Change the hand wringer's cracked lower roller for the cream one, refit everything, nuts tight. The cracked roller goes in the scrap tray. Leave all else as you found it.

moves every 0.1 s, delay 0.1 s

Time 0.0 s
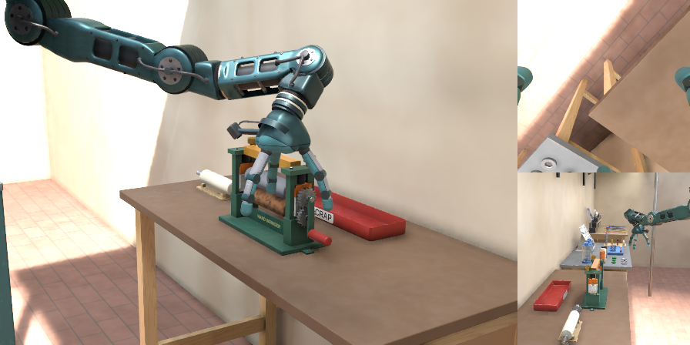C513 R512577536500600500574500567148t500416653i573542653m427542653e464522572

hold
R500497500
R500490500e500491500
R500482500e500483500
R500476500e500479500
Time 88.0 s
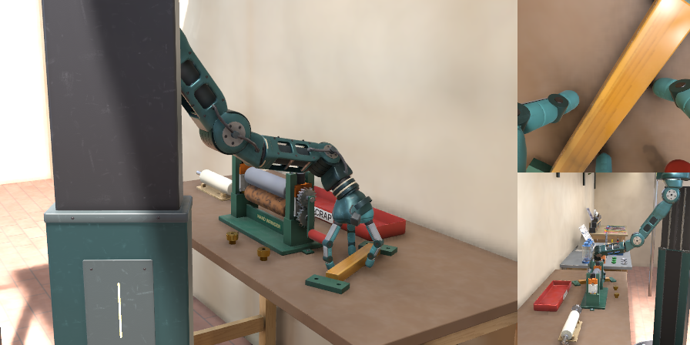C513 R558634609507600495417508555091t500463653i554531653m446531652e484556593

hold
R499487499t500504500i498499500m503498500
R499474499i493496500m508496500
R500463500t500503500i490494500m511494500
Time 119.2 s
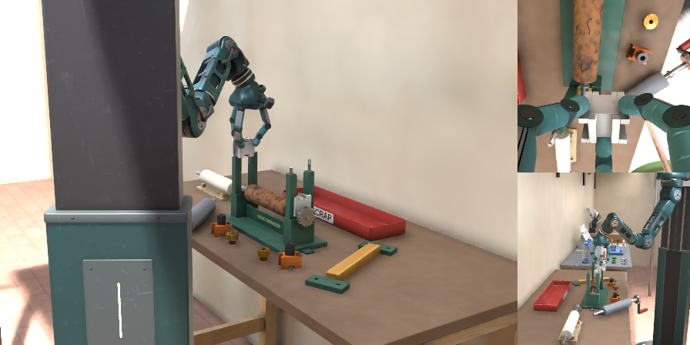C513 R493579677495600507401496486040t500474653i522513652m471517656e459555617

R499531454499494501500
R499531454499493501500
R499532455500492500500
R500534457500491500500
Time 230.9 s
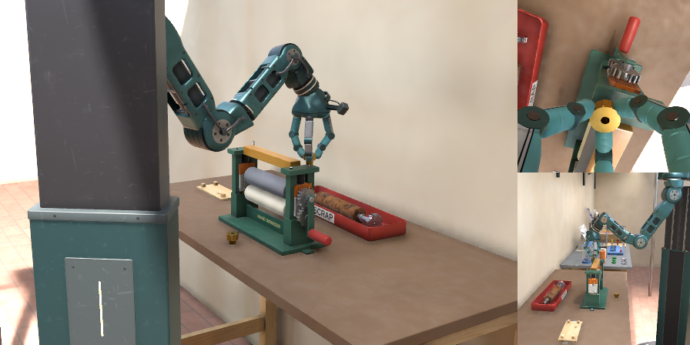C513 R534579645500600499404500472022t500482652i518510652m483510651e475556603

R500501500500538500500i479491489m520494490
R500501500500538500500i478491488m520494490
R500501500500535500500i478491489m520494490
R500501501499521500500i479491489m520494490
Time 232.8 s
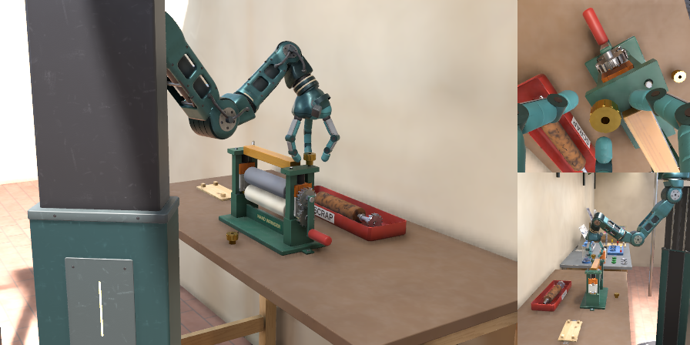C513 R534579645500600500411500546064t500460652i535520653m465520653e477551610

hold
hold
R500500499
R499499494
R499499489
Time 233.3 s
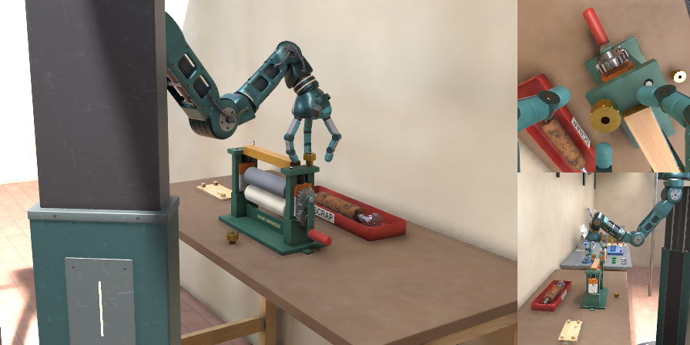C513 R534579644500600500411500546075t500454652i540523653m461523653e477552610

R500499487
R501500487
R505500487
R508500488
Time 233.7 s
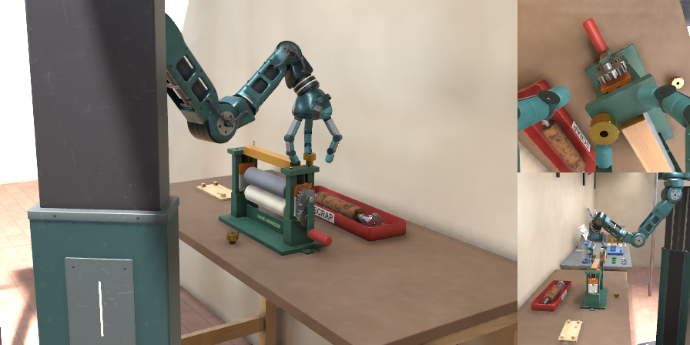C513 R534579639500600500411500546075t500454652i540523653m461523653e476553607

R509500490
R508500491
R506500490m505497499
R504500488m506496499
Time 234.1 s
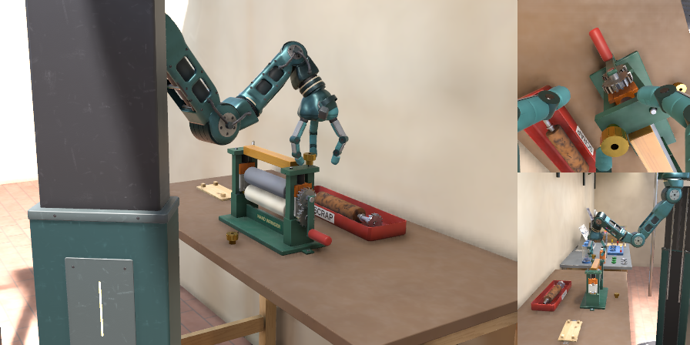C513 R537579636500600500411500545079t500454652i540523653m455526653e478554605

R500500487m508496499
R497500488m509495499
R493500489m510494499
R490500490m509495499
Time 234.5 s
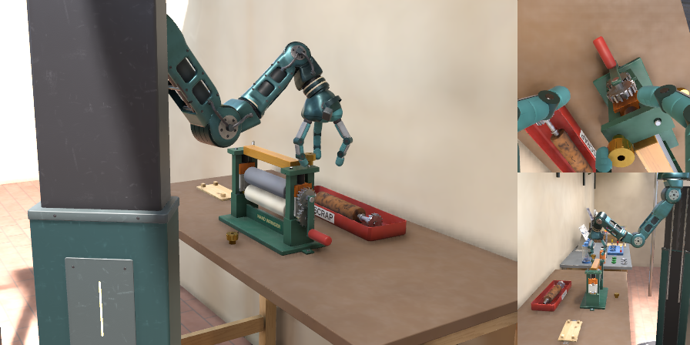C513 R539579631501600500411501546078t500454652i540523653m457525653e478555603

R488500493
R487500496
R488501500
R489502503m497502500
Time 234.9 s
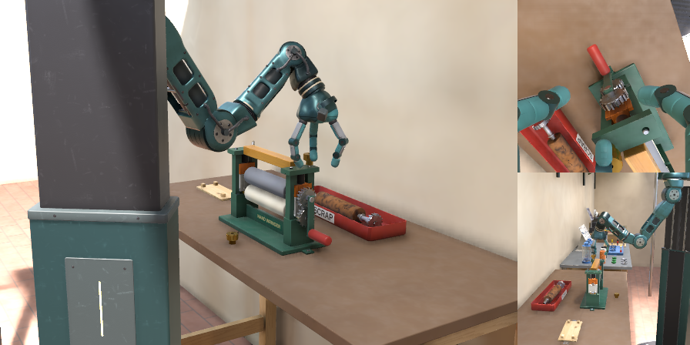C513 R535579628501600500411500546071t500454652i540523653m467519651e476557601

R491501505m495503501
R492501508m493504501
R494501510m491505502
R496501512m489506502
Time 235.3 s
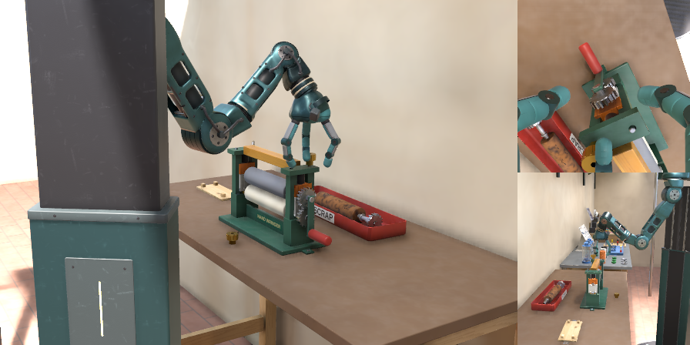C513 R531579629500600500411500546069t500454652i540523653m468518651e473558601

R500501514m488507502
R503501515m486508502
R507501513m485508501
R511500511m487507501
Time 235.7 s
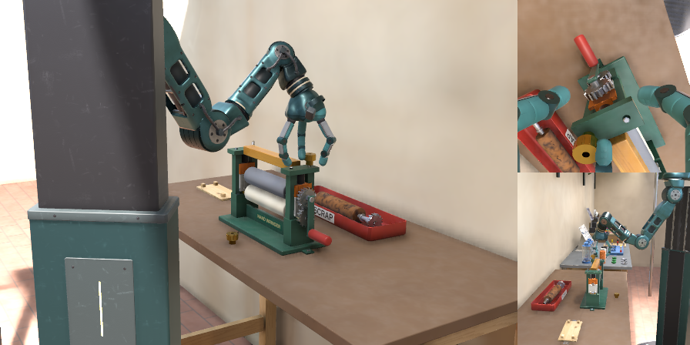C513 R529579633500600500411500545072t500454652i540523653m464521652e473557603

R513500507
R511500504m498501500
R505500501m505497500
R501499500m507496500
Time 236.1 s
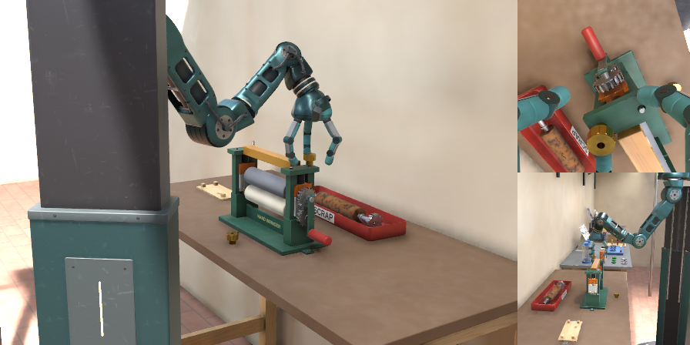C513 R533579637500600499411500545082t500454652i540523653m452528653e476555606

hold
Rm506496499
Rm507496499
R504499498m507496499
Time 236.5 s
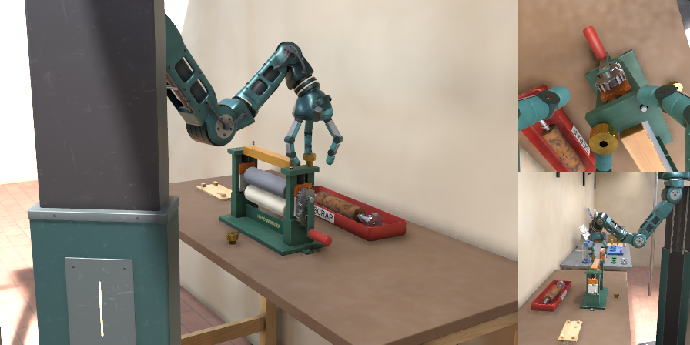C513 R534579637500600500411500546079t500454652i540523653m456526653e476554606

R508499496m507496499
R510499494m508495499
R508500492m509495499
R506501490
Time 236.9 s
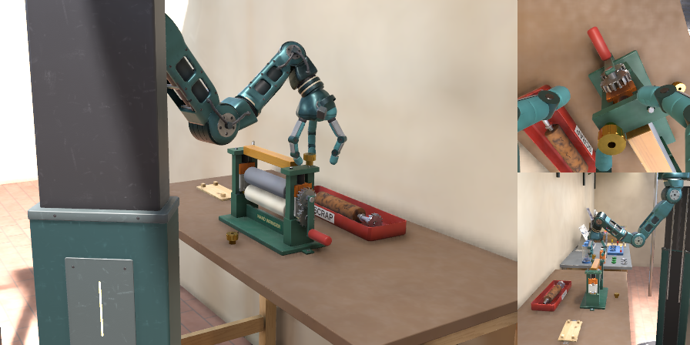C513 R536579636500600500411500545078t500454652i540523653m457525653e478554606

R503501488m510494499
R500500487
R496500487m510494498
R493500488
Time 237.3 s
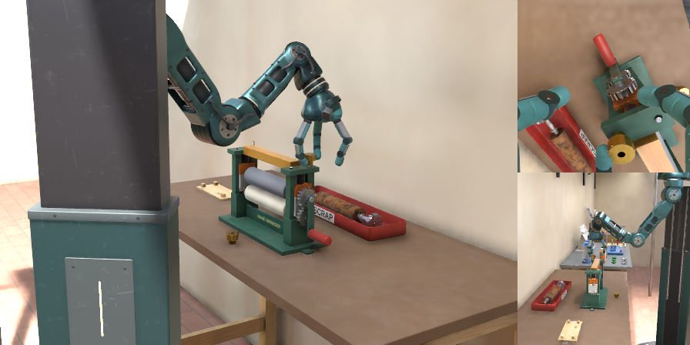C513 R539579632501600500411501546076t500454652i540523653m459523653e478554604

R490500491m505497499
R489501494m501499500
R489502497m498501501
R490501500m496502501
